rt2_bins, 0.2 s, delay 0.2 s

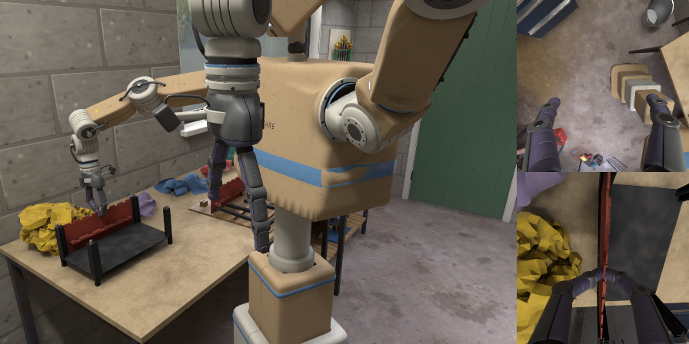R 448 -477 125, -4 7 -100, -49 87 8, 0, tips 0 -6 144, 0 7 146. L 319 361 470, 0 0 -100, 0 -100 0, 126, tips 0 75 146, 0 -74 147. Base. Camera 481 746 672, -42 -84 -34, -89 45 1

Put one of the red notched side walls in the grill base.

0 128 127 133 128 128 128 243 128 127 128 128 130 128 128 128 128 128 128 128 0 128 128 128 128 128 128 128 128 128
